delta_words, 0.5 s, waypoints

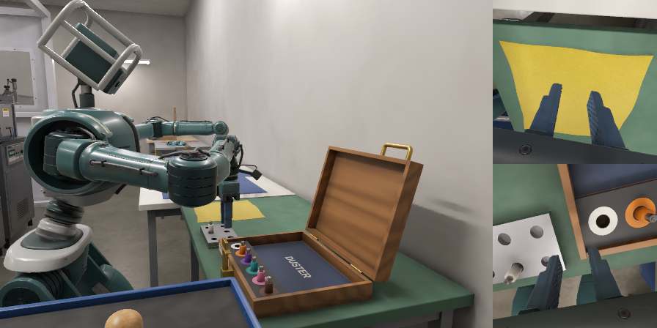R -53 299 885, 0 100 0, 29 0 -96, 30. L -106 274 1391, 2 97 -25, 99 1 11, 30. Base. Camera 387, 0 15 99, 100 -1 0

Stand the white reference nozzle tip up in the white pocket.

R left 51 down 7 away 88 tipaway 0 L right 0 tipaway 0 B500500500
